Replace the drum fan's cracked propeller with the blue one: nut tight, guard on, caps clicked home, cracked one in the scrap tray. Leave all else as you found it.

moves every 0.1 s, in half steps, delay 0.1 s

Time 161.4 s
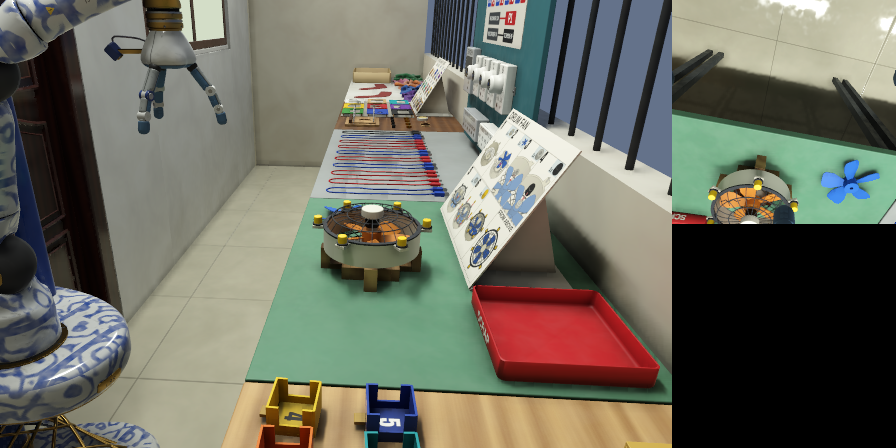C522 R428539478500600500536500593142t500418647i571541647m429541647e361517456

hold
R501504499500508500500t500506500i495497500m505497500
R503510494500518500500t500512500i490494500m510494500
R504516493500526500500t500511500i490494500m510494500
R503518492500530500500t500509499i491495499m509495499
R503512494500522500500t500506500i491495500m509495500
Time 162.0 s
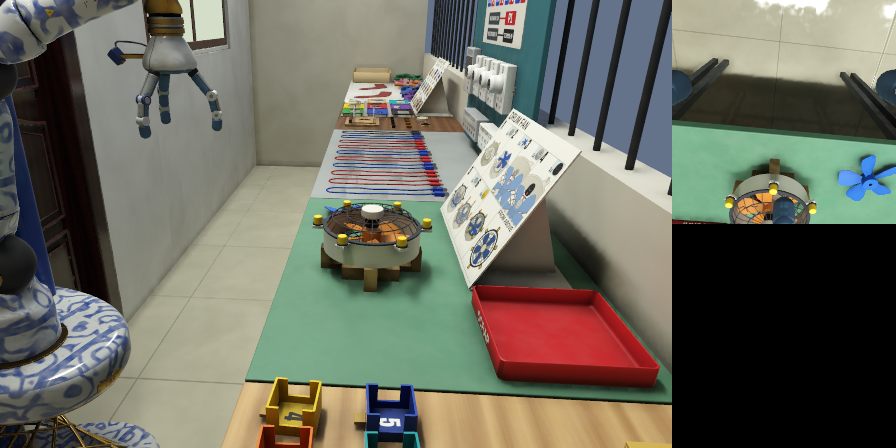C522 R429542476500600500551500586122t500431647i559534647m441534647e360517455

R501504496t500505500i490495500m510495500
R501502499500502500500t500506500i490494500m510494500
R500500500t500507500i490494500m510494500
Rt500508500i490494500m510494500
Rt500508500i490494500m510494500
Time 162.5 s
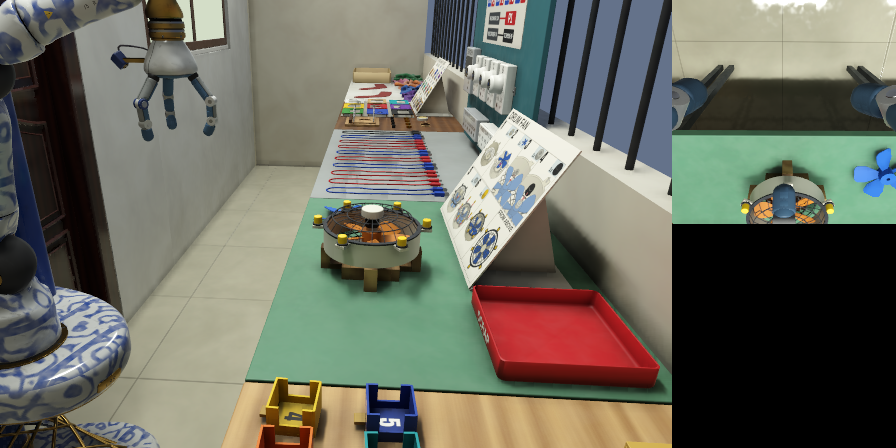C522 R429542476500600500555500583093t500441647i545526647m455526647e360517455

Rt500508500i490494500m510494500
R500502500t500508500i490494500m510494500e494494500
Rt500509500i489494500m511494500e490486498
Rt500510500i489494500m511494500e490480498
Rt500512500i489494500m511494500e489478497
